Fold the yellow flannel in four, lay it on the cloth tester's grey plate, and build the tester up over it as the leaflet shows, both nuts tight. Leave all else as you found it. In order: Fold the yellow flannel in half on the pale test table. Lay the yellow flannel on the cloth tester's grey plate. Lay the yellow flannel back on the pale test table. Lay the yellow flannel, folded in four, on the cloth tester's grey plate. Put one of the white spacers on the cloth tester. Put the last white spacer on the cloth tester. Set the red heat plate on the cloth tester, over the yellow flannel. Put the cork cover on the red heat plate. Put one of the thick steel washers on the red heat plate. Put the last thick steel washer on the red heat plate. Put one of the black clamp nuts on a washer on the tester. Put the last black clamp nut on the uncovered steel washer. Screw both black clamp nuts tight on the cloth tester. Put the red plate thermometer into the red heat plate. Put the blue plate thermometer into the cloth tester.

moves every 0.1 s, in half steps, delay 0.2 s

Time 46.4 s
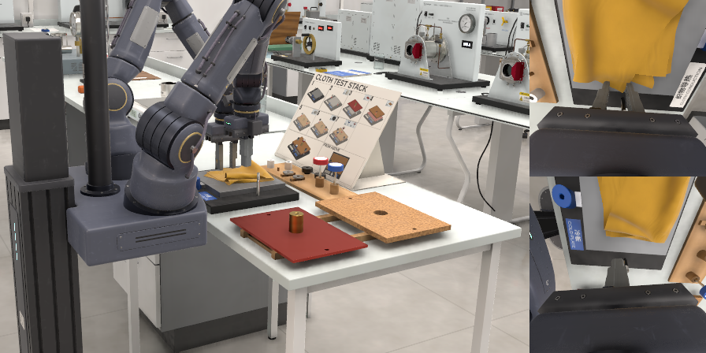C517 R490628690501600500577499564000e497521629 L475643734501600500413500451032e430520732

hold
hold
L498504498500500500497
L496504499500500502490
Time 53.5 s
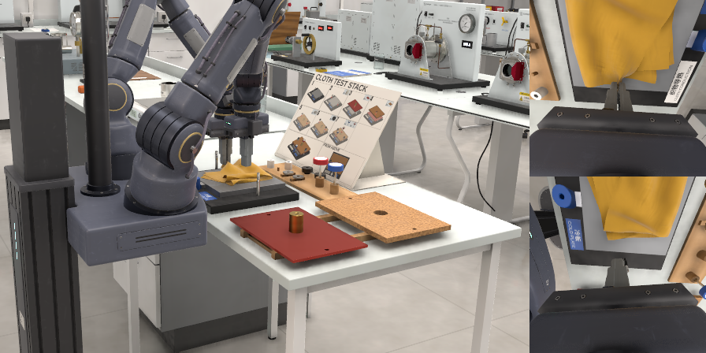C517 R490628690501600500577499564000e497521629 L474639733500600500412500452002e427518731

R458498528500506500500 L530460511484498491500
R456498528500508500500 L535456512480498491500
R457498532500508500500 L541456513479498494500
R460500534500506500500 L541460513477498496500
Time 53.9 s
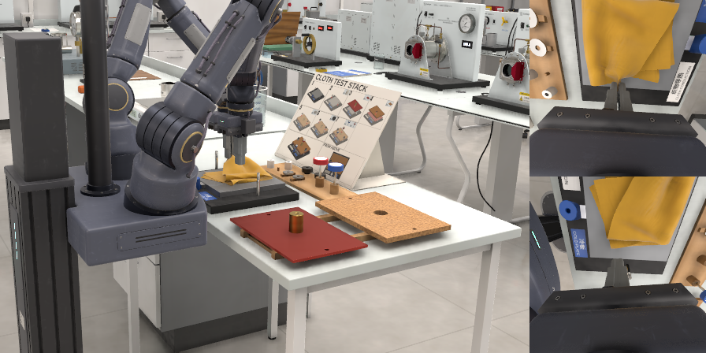C517 R485628694501600500579500562004e495521633 L478634735504600493413500451002e423518733

R462502538500506502500 L543466514475498498500
R466504539500506502500 L542470517474498503500
R471506542500506500500 L535476514478498504500
R473508544502506500500 L524484510484498501500
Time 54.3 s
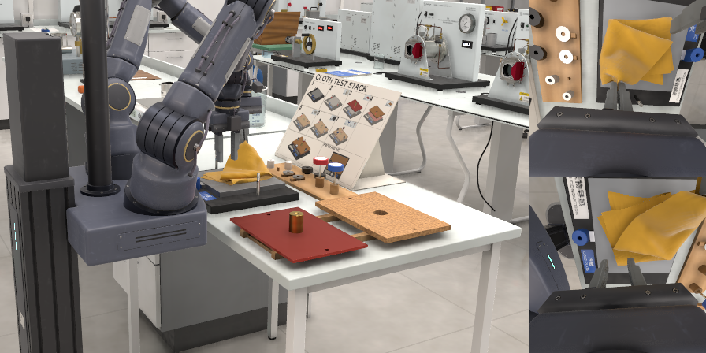C517 R476628702500600500582500557034e491523641 L488625738507597476413494450002e423521738

R476510545502506500500 L513490504492500499500
R478512545500504500500
R478512547500504500500
R480510544502506500500
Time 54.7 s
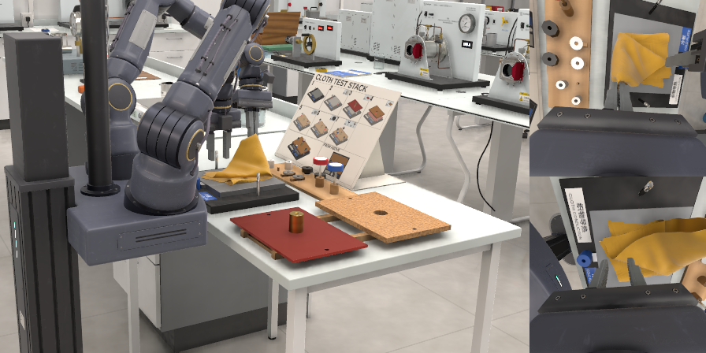C517 R470630712500600500584500554034e488527650 L493622741506593464414486451002e426525742

R483510540502506500500
R485508531
R491504518
hold
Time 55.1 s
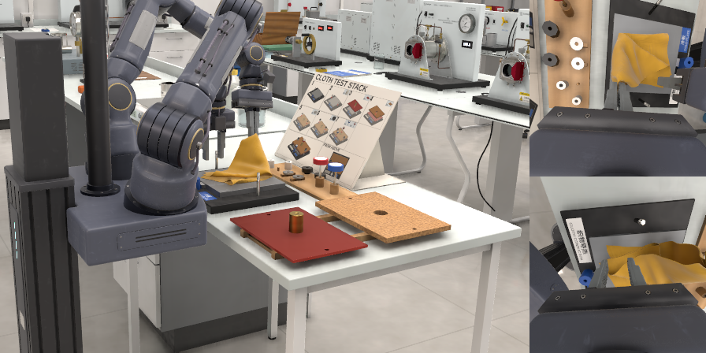C517 R466633722500600500586500550034e484532658 L494622741506593464414486451002e426526742

hold
hold
R499510496500496500500
R500522498500490500500
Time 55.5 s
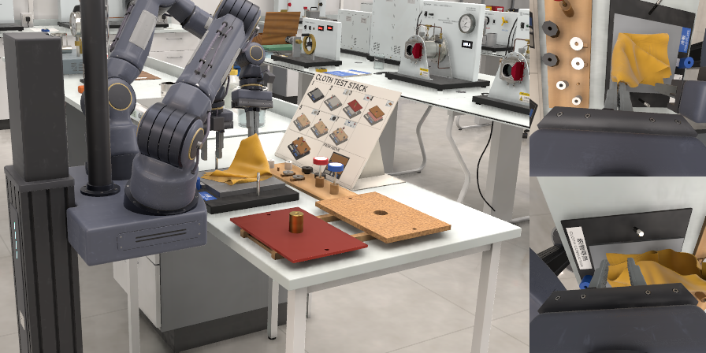C517 R465634725500600500587500550034e483533660 L494622741506593464414486451002e426526742

R502528498500488500500
R502528498500490500500
R499526496
R499522496
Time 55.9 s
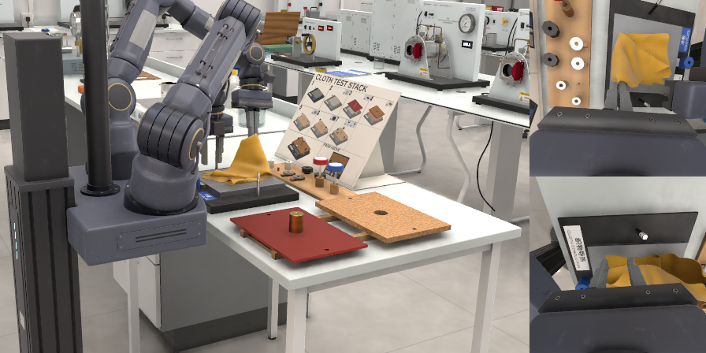C517 R465638725500600500584500555034e484536662 L494622741506593464414486451002e426526742

R500516498
R500512498
hold
hold
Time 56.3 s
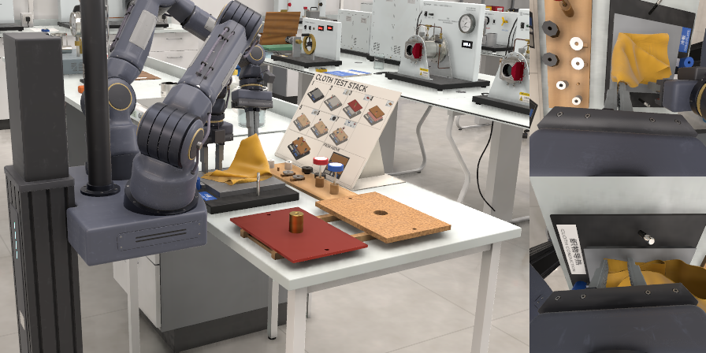C517 R465643724500600500582500557034e484538664 L494622741506593464414486451002e426526742

hold
R500504498502500502500
R500506498503500504490
hold
R502506500500500502490
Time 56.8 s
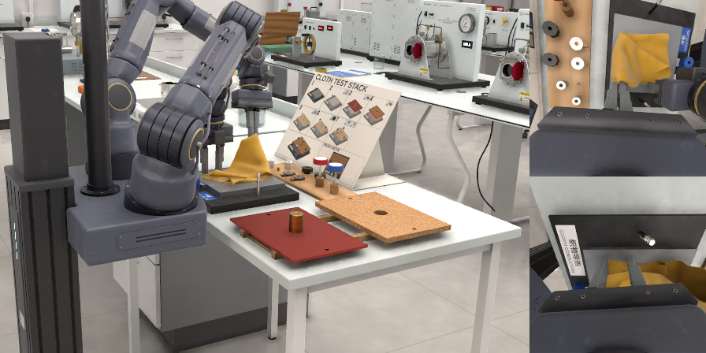C517 R465643725500600500582500557034e485538664 L494622741506593464414486451002e426526742

hold
R504506499
R504506497500498500490
R504506497500498500490
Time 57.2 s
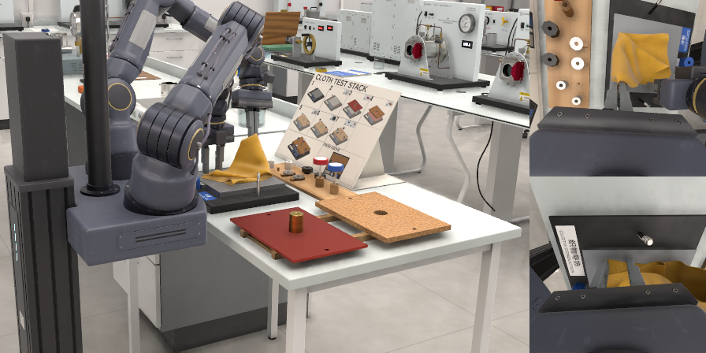C517 R466643725499600501582500557025e486538664 L494622741506593464414486451002e426526742

R502506498500500500492
R502506498500500500493
R502506498
hold
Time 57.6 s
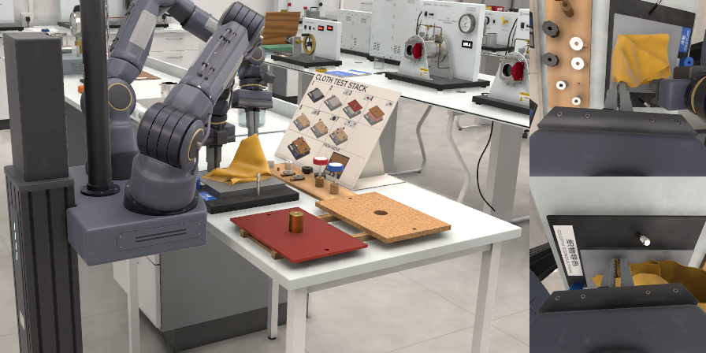C517 R467643725499600501582500557006e486539664 L494622741506593464414486451002e426526742

hold
hold
R502506498500502500495
R501504496
R501496494
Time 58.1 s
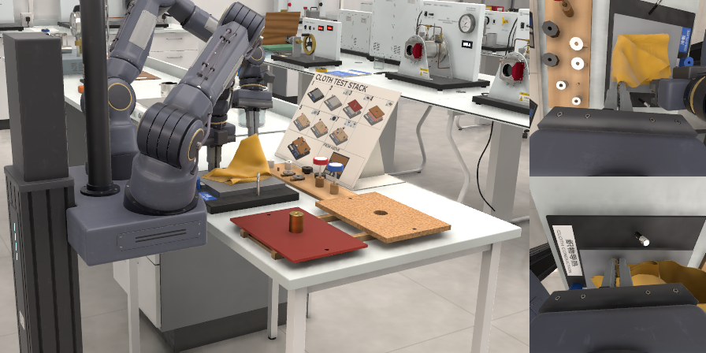C517 R467643726499600501582500557002e486539664 L494622741506593464414486451002e426526742

R502486491498500498500
R502478491
R501476494500498498500
R501484494
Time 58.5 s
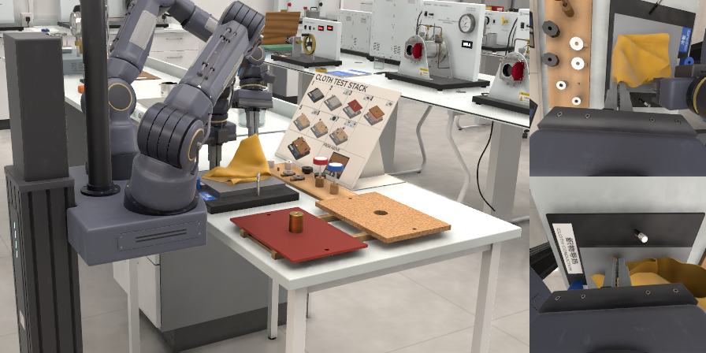C517 R467642725499600500582500557002e486538663 L494622741506593464414486451002e426526742

hold
hold
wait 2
R500484490500494500500 L496488499504492501500
R500468480500484500500 L494478503507482503500
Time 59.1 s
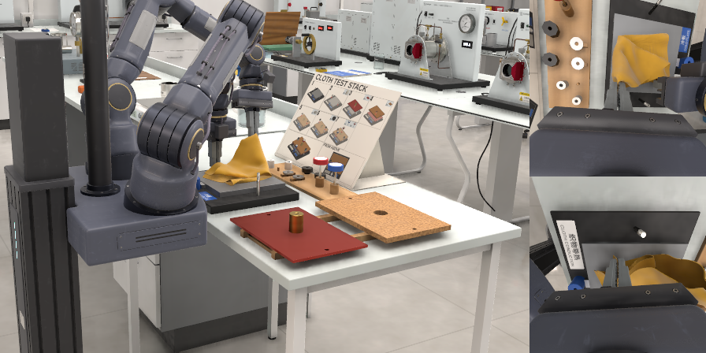C517 R468639724500600500582500557002e486536662 L494622741506593464414486451002e426526742

R498450470500474500500 L493466505511474504500
R497440462500468500500 L489458506515468505500
R499434460500466500500 L487452506515466505500
R499432460500466500500 L485452505514464508500
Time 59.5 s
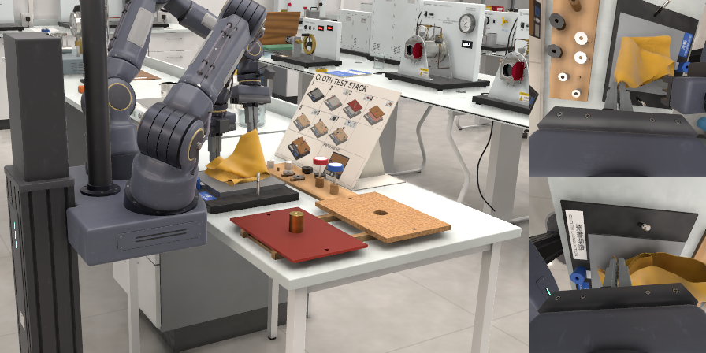C517 R468633721500600500575500566002e487532657 L493618742508595469421487441002e423522739

R503434461500466500500 L480454504514464508500
R505434462500464500500 L477454498514464508500
R507434462498464500500 L472454493512464510500
R508434464498466498500 L470454491510464510500
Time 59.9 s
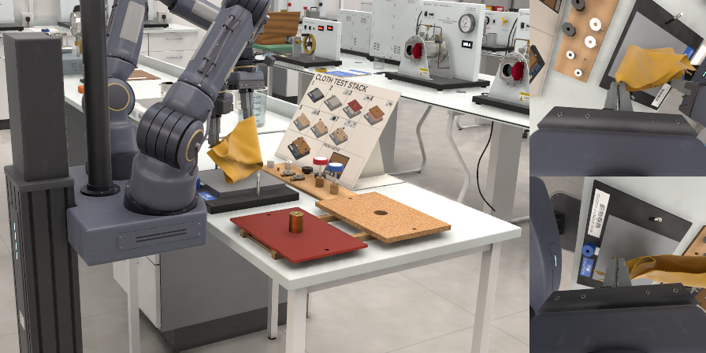C517 R468619713500600501556499583002e489525646 L489608743510598482440492421002e417516732

R510436464500466500500 L470454489508464511500
R510434464500464500500 L468452490508462511500
R510436466500464500500 L465454488510464510500
R508436468500464500500 L463454485508462509500
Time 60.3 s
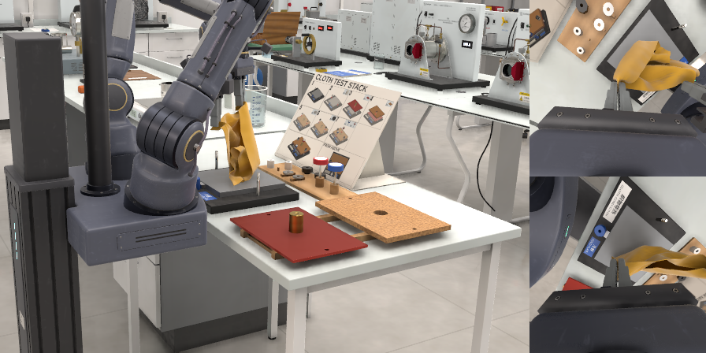C517 R469604705500600500532500595002e491520634 L483598742506599492464495407002e409511725

R508440468500464500500 L460454481505462507500
R509444470500464500500 L455454478503462506500
R507448474500464500500 L452456472503462504500
R506452477500464498500 L449458469500462502500
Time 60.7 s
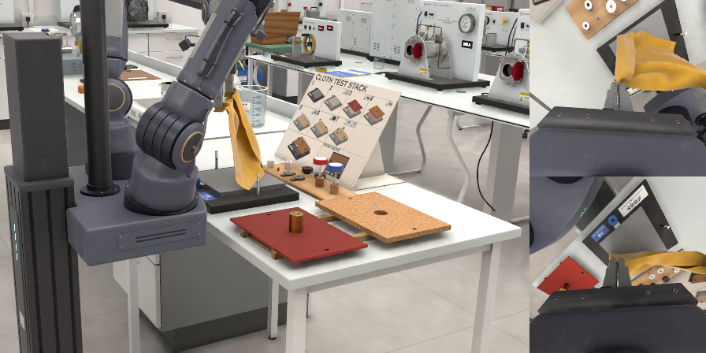C517 R472591698500600501505499600002e492516624 L475588740501600499491499400002e401509721

R506452477500462498500 L447458467500460500500
R506452477500462500500 L447458467500460500500
R506454477498464500500e509500480 L449458469500462500500
R506454479498464500500 L452460470498462500500
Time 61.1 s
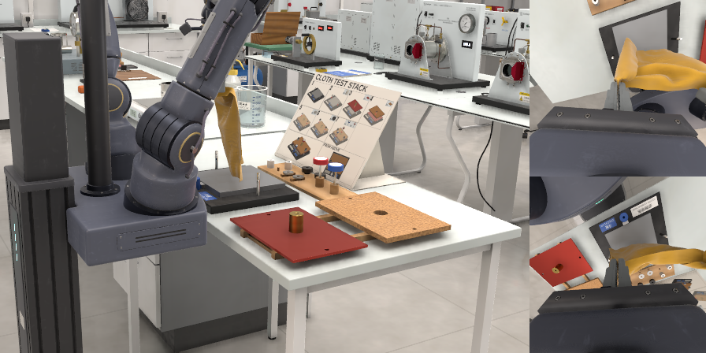C517 R473580693500600501478500597002e491515617 L465579734500600500520500402002e389509717

R505464483500472500500 L461468475498470500500
R504474487500482500500 L472476481500480502500
R501488492500490500500 L484488491500490502500
R499496496
